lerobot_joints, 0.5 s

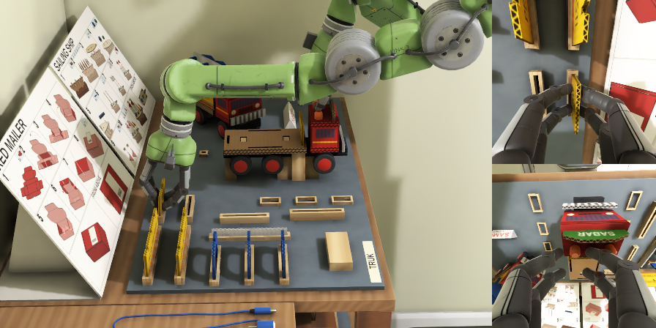R joints -31 -39 72 93 42 -138 -12, 412 -54 170, 33 0 -94, 0 100 -1, 32, tips 19 -23 147, 18 25 146, -18 21 146, -18 -21 147. L joints -7 39 21 28 153 88 -19, 712 129 41, 24 0 -97, 97 0 24, 0, tips 18 7 146, 18 -8 146, -18 -8 146, -18 7 146. Torso joints 749. Base. Camera 513 1531 833, 2 -89 -46, -100 -1 -3
{"right_j1.pos": -30.5, "right_j2.pos": -39.4, "right_j3.pos": 71.8, "right_j4.pos": 92.6, "right_j5.pos": 41.8, "right_j6.pos": -137.8, "right_j7.pos": -12.0, "right_grip.pos": 25, "right_thumb_x.pos": 18.6, "right_thumb_y.pos": -22.7, "right_thumb_z.pos": 146.8, "right_index_x.pos": 18.4, "right_index_y.pos": 25.4, "right_index_z.pos": 146.0, "right_middle_x.pos": -18.4, "right_middle_y.pos": 21.2, "right_middle_z.pos": 146.2, "right_ring_x.pos": -18.4, "right_ring_y.pos": -21.0, "right_ring_z.pos": 146.6, "left_j1.pos": -6.8, "left_j2.pos": 39.0, "left_j3.pos": 21.2, "left_j4.pos": 28.1, "left_j5.pos": 152.5, "left_j6.pos": 88.4, "left_j7.pos": -19.1, "left_grip.pos": 0, "left_thumb_x.pos": 18.4, "left_thumb_y.pos": 7.2, "left_thumb_z.pos": 145.8, "left_index_x.pos": 18.4, "left_index_y.pos": -8.2, "left_index_z.pos": 146.1, "left_middle_x.pos": -18.4, "left_middle_y.pos": -8.1, "left_middle_z.pos": 146.1, "left_ring_x.pos": -18.4, "left_ring_y.pos": 7.2, "left_ring_z.pos": 146.3, "t1.pos": 748.5, "forward.pos": 0.0, "left.pos": 0.0, "turn_left.pos": 0.0}

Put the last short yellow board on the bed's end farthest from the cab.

{"right_j1.pos": -30.6, "right_j2.pos": -39.3, "right_j3.pos": 71.8, "right_j4.pos": 92.5, "right_j5.pos": 41.7, "right_j6.pos": -137.7, "right_j7.pos": -12.0, "right_grip.pos": 26, "right_thumb_x.pos": 18.6, "right_thumb_y.pos": -22.6, "right_thumb_z.pos": 146.8, "right_index_x.pos": 18.4, "right_index_y.pos": 26.8, "right_index_z.pos": 147.1, "right_middle_x.pos": -18.4, "right_middle_y.pos": 21.4, "right_middle_z.pos": 146.3, "right_ring_x.pos": -18.4, "right_ring_y.pos": -22.0, "right_ring_z.pos": 146.6, "left_j1.pos": -6.8, "left_j2.pos": 39.3, "left_j3.pos": 21.0, "left_j4.pos": 28.0, "left_j5.pos": 152.5, "left_j6.pos": 88.3, "left_j7.pos": -19.1, "left_grip.pos": 0, "left_thumb_x.pos": 18.4, "left_thumb_y.pos": -7.0, "left_thumb_z.pos": 138.0, "left_index_x.pos": 18.4, "left_index_y.pos": 14.5, "left_index_z.pos": 135.1, "left_middle_x.pos": -18.4, "left_middle_y.pos": 13.9, "left_middle_z.pos": 135.1, "left_ring_x.pos": -18.4, "left_ring_y.pos": -15.7, "left_ring_z.pos": 133.7, "t1.pos": 748.5, "forward.pos": -0.1, "left.pos": 0.0, "turn_left.pos": 0.0}
